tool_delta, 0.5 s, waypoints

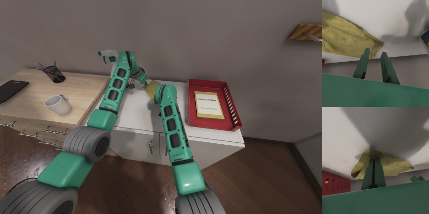R 21 526 447, -1 85 53, -100 0 -2, 2. L -112 481 577, 19 90 39, -81 -8 58, 30. Base. Head 23 52. Camera 661, 0 79 62, 100 0 0

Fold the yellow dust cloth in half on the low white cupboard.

R501500501499500501498 L501496486500501500501 B500501500
